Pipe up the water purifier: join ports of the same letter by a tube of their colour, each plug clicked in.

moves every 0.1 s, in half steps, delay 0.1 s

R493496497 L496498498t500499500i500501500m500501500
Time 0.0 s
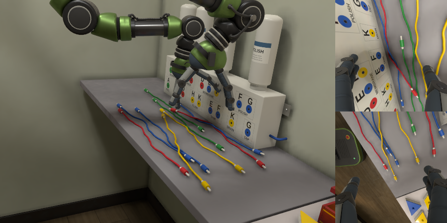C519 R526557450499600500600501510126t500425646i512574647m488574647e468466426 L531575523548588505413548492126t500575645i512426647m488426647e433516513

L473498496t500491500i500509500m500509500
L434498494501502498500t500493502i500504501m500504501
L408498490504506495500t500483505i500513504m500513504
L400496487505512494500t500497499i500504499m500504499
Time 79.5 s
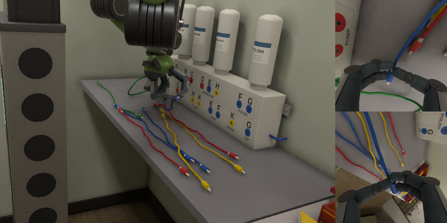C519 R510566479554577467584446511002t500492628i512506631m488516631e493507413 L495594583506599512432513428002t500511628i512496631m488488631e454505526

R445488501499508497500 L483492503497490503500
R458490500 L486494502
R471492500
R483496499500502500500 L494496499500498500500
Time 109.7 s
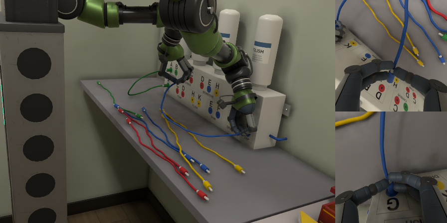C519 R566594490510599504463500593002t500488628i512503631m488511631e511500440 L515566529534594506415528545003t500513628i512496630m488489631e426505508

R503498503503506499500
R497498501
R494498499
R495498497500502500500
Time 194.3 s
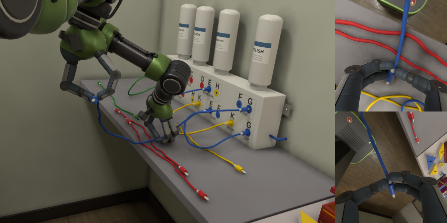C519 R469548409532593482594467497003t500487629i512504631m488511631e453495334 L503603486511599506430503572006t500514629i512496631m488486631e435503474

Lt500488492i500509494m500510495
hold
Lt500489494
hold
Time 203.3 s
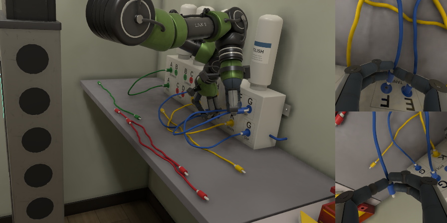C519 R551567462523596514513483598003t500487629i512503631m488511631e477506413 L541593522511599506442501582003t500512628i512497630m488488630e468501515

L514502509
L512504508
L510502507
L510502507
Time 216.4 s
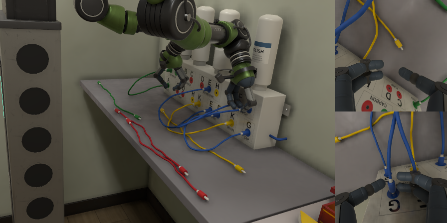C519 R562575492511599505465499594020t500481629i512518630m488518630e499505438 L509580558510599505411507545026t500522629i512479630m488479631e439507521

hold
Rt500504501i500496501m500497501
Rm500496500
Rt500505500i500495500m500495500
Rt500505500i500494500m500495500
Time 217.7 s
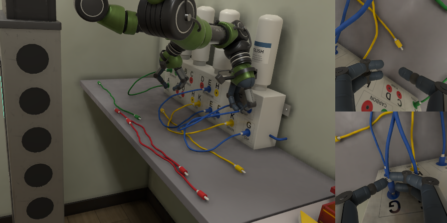C519 R563575492511599505465499594007t500485630i512505632m488513631e499505438 L509580558510599505411507545026t500522629i512479630m488479631e439507521

Rt500508496i500495496m500495498
Rt500506497i500497497m500496498
Rt500504498i500497498m500498499
Rm500497499
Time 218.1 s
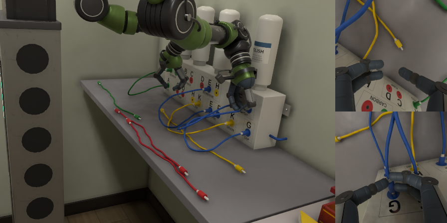C519 R562575492511599505465499594005t500487629i512505631m488512630e499505438 L509580558510599505411507545026t500522629i512479630m488479631e439507521

Rt500504498i500496497
Rt500503499i500497498
hold
hold
Rt500504498i500496497
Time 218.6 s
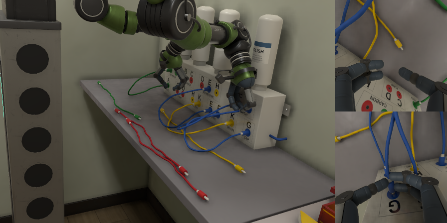C519 R562575492511599505465499594005t500487629i512505631m488512631e499505438 L509580558510599505411507545026t500522629i512479630m488479631e439507521

Rt500505497m500496498
Ri500495497
Rt500506497
Ri500494497m500495498
Rt500507496i500494496m500495497
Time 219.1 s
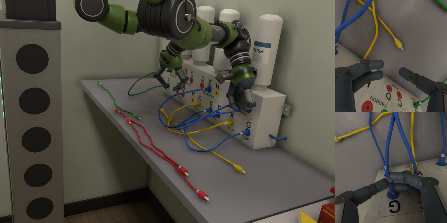C519 R562575492511599505465499594004t500488629i512505631m488512631e499505438 L509580558510599505411507545026t500522629i512479630m488479631e439507521

Rm500494497
Rt500507496i500493496
hold
Rt500504499i500495497m500496498
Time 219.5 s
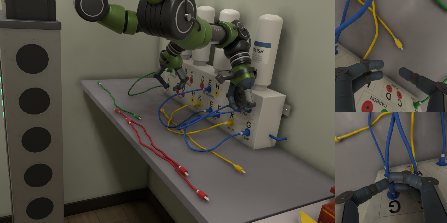C519 R562575492511599505465499594003t500488628i512505631m488512631e499505438 L509580558510599505411507545026t500522629i512479630m488479631e439507521

Rt500502500i500497498m500497499
R502500501
R507500503
R515498507
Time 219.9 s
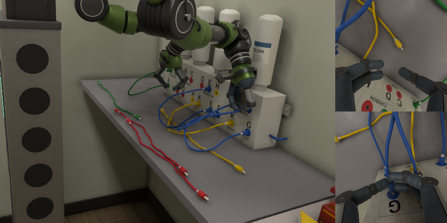C519 R562575492511599505465499594004t500488629i512505631m488512631e499505438 L509580558510599505411507545026t500522629i512479630m488479631e439507521

R520496509
R524496511m500497498
R525494512
R526494514501498498500
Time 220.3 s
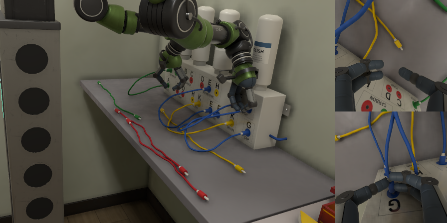C519 R563575493510599504465499594004t500488629i512505631m488512631e500504439 L509580558510599505411507545026t500522629i512479630m488479631e439507521

R526494514501494498500
R525496514501492498500
hold
R519496511503500497500
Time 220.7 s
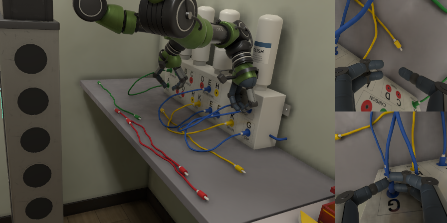C519 R563575493510599504462500593004t500488629i512505631m488512631e501504440 L508580557510599505411507545026t500522629i512479630m488479631e439507521

R510496507503506497500
R503498503
R498498499
R496500498501502498500
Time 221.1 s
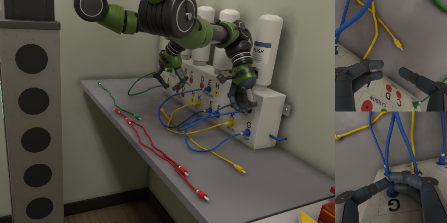C519 R563575493511599505464499593004t500488629i512505631m488512631e500504439 L509580558510599505411507545026t500522629i512479630m488479631e439507521

hold
hold
hold
R505500503
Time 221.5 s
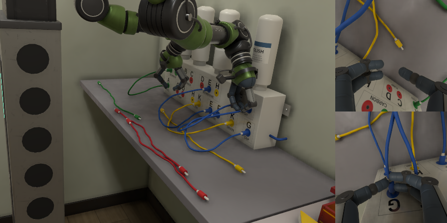C519 R563575493511599505465499594004t500488629i512505631m488512631e500505438 L509580558510599505411507545026t500522629i512479630m488479631e439507521

R511500505
R516498508
R524496511
R528496515
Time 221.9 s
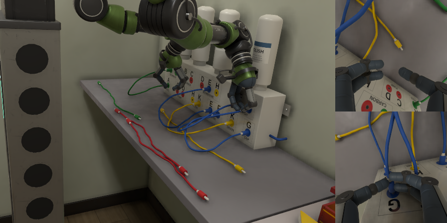C519 R563575493511599504465500594004t500488629i512505631m488512631e500504439 L509580558510599505411507545026t500522629i512479630m488479631e439507521

R532494517
R532492517
R532492517
R531494519
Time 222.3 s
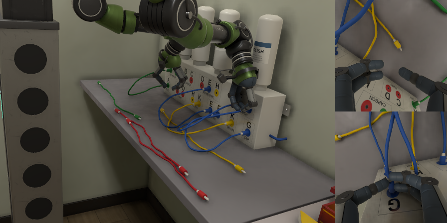C519 R564575493511599504465500594003t500488629i512504631m488512631e501504440 L508580557510599505411507545026t500522629i512479630m488479631e439507521

hold
R525500514
R525502512
R526500510
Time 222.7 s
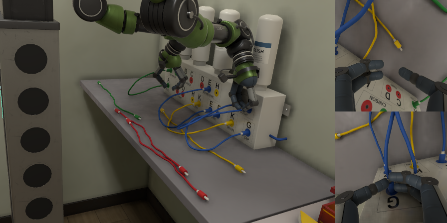C519 R564575493510599504465500594003t500488629i512504630m488512630e502504441 L508580557510599505411507545026t500522629i512479630m488479631e439507521

hold
R528498511501496498500
R527498513501492498500
hold
hold
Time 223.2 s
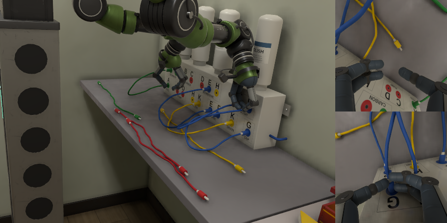C519 R564575493510599504463500593004t500488628i512505630m488512630e502504441 L508580558510599505411507545026t500522629i512479630m488479631e439507521

hold
hold
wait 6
R518500508503504497500
R509502504503508497500
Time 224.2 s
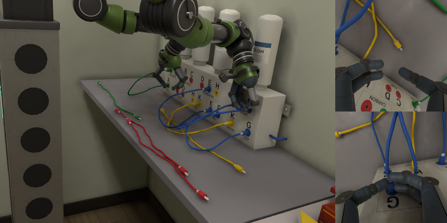C519 R564575493510599504462500592004t500488628i512505630m488512630e501504441 L508580557510599505411507545026t500522629i512479630m488479631e439507521

R504502502
R500504500
R496504498
hold
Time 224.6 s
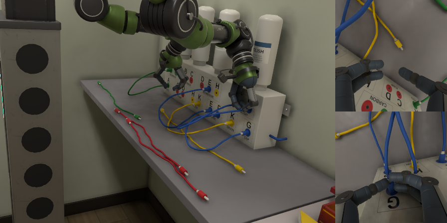C519 R564575493511599505465500594003t500488628i512504630m488512630e501504440 L509580558510599505411507545026t500522629i512479630m488479631e439507521

R496502498
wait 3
R496500498t500500499i500502500m500500499
R496498498t500494501i500510501m500505500
R495496496t500491501i500516500m500509500
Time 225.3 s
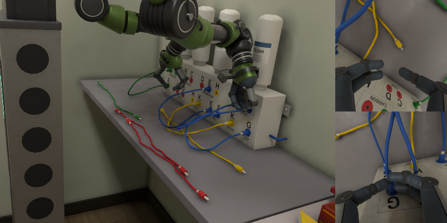C519 R564575493512599505465499594004t500487628i512505630m488512630e500504439 L509580558510599505411507545026t500522629i512479630m488479631e439507521

R494488495t500491501i500515500
R492478494501502498500
R485470489503506499500 L497498497501498498500
R480466482504510500500 L497500497501496498500
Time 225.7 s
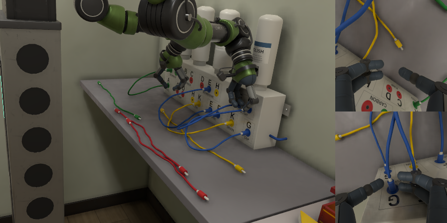C519 R563573493512599505466499594025t500478629i512520630m488520630e499505438 L509580558510599505411507545026t500522629i512479630m488479631e439507521

R478466472508518502500 L496500494501492498500
R475470464511524501500 L496500494501488498500
R476478460514532498500 L494502493501484498500
R480486458517538497500 L495502491499482497500
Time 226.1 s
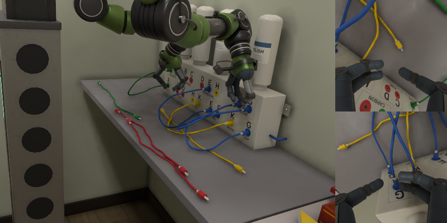C519 R560567488512599509476495597026t500478629i512521630m488521631e496506433 L509580557511599506409507541026t500522629i512479630m488479631e438507520

R484494458518542495500 L493502490498480495500
R491498458518544495500 L493502490499480493500
R492502459517542497500 L493502492499480493500
R494506460518542499500 L493502492497478492500
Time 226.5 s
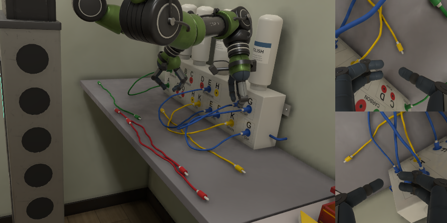C519 R558566482518597515499485599026t500478629i512521630m488521631e491507427 L508581556513599506405510531026t500522629i512479630m488479631e437507520

R495510463518542504500 L493502492499478493500
R495516463517542506500 L492502490499478493500
R496522461514542504500 L493502490501480494500
R494528460510542502500 L493502490501478494500
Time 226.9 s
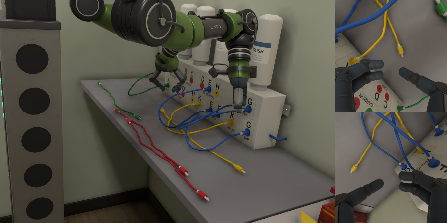C519 R557568476520596520523475594026t500478629i512521630m488521631e488507422 L507581554516598507403514518026t500522629i512479630m488479631e435507520

R494534460508544502500 L493502490500478491500
R494536460504546502500 L492504490500478491500
R492540459499546502500 L492504490500478491500
R494540460497546501500 L492504490500476491500
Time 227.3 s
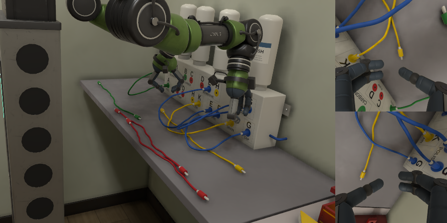C519 R557573470524595519543472586026t500478629i512521630m488521631e485507420 L506582553519598510402518508026t500522629i512479630m488479631e433507519

R494540460496546505500 L493502490501476494500
R496538461493546506500 L493502490502476496500
R496538461492546507500 L492504490502478496500
R496540461492546507500 L492506490501478498500
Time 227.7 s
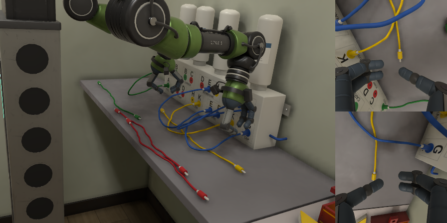C519 R556581462526596509567476570026t500478629i512521630m488521631e485507420 L505583552521597513403522493026t500522629i512479630m488479631e431507518

R496540461493546510500 L493514490499478502500
R495538463493546510500 L495522491499478506500
R496534465496542509500 L495530491499480511500
R496528470497536507500 L497534492499482511500
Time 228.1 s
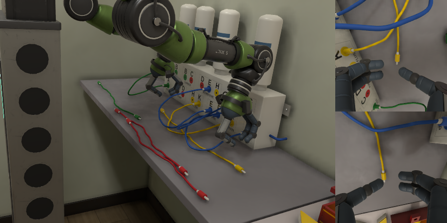C519 R556587456521598499585482550026t500478629i512521630m488521631e487507422 L505585550518597516404521480026t500522629i512479630m488479631e431507518

R497522479497526505500 L498532495498488510500
R498514486498516504500 L497526497498492508500
R497508492499508502500 L496516498
R498502495
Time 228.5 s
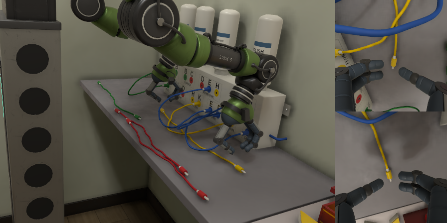C519 R556591452518598494592486538026t500478629i512521630m488521631e489507423 L504591549511598516405515473026t500522629i512479630m488479631e436507520

R499500497500502500500
R498498499
hold
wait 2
R500520500497492507500t500503500i500497500m500497500 L500520500497500507500t500497500i500503500m500503500
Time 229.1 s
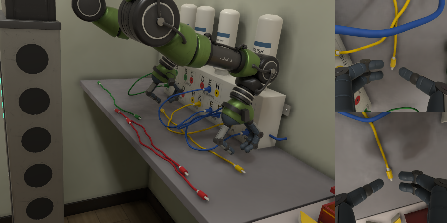C519 R556591452517598494592486536026t500478629i512521630m488521631e490507423 L504591549510598516405514473026t500522629i512479630m488479631e437507520

R500538500493484515500t500503498i500498499m500498499 L502538501495502515500t500496498i500502499m500503499
R500548500492480516500t500503500i500497500m500498500 L502550501493502519500t500497500i500503500m500503500
R500546500493484515500t500504498i500497499m500497499 L502548501495502515500t500496498i500503499m500504498
R498540499496490509500t500501501i500499500m500499500 L500540500t500500501i500501501m500501500
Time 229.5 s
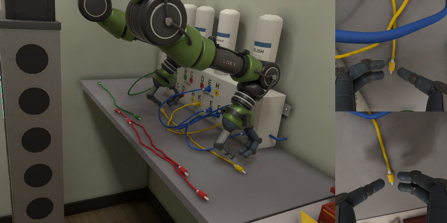C519 R556595452513599493591491541022t500480629i512519630m488519630e495506426 L504595549506599514404509473022t500519629i512481630m488481631e443506522

R496532498t500503499i500497499m500497499 L498532499
R496524498t500499502i500500501m500501501 L496524498
R496518498t500499501 L496518498
Rm500501501
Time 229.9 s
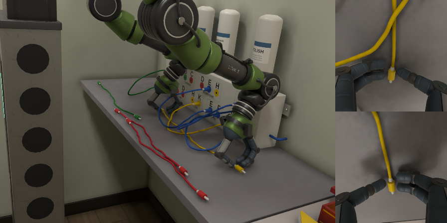C519 R556602452508599491588497547017t500483628i512517630m488517630e499506429 L504602549500599513404504474019t500519629i512482631m488483630e448506524

hold
hold
Rt500503501i500496500m500496500 L500504500t500497501i500505500m500504500
R500504500t500504501i500495500m500495500 L500504500500500500500t500496501m500505500
